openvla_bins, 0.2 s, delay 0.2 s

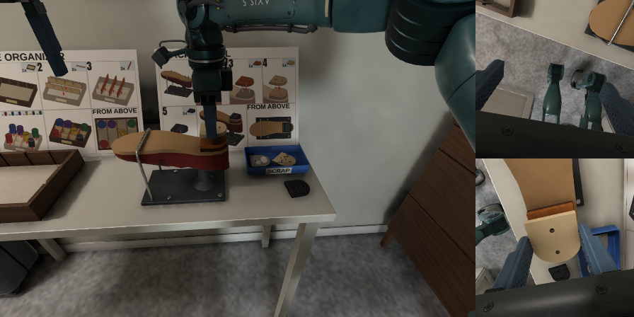R -55 -71 472, 0 80 60, -7 -60 80, 53. L -309 -122 301, 0 79 61, 98 -12 15, 110. Base. Camera 404, 0 -79 -61

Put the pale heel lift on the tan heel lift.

128 131 129 128 128 128 94 128 128 128 128 128 128 255 128 128 128
